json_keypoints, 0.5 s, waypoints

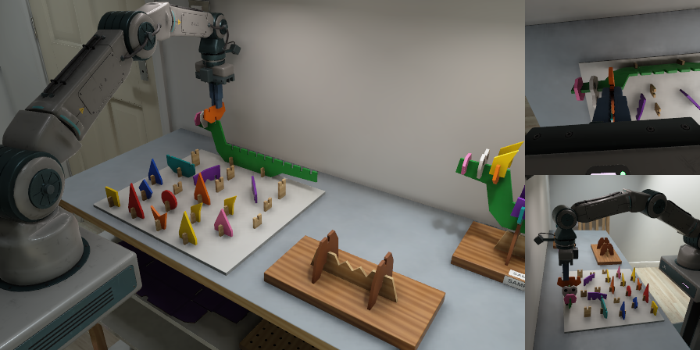R 741 133 190, 1 0 -100, -6 -100 0, 5. Base. Camera -261 -702 653, 73 49 -48, 55 -83 -2
{"arm": {"points": [740.7, 132.8, 310.3, 742.1, 145.6, 190.4, 740.6, 120.9, 190.3]}, "base": [0.0, 0.0, 0.000]}

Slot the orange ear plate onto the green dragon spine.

{"arm": {"points": [742.2, 151.0, 300.6, 742.6, 154.0, 180.2, 741.4, 134.0, 181.3]}, "base": [-0.1, 0.0, 0.000]}
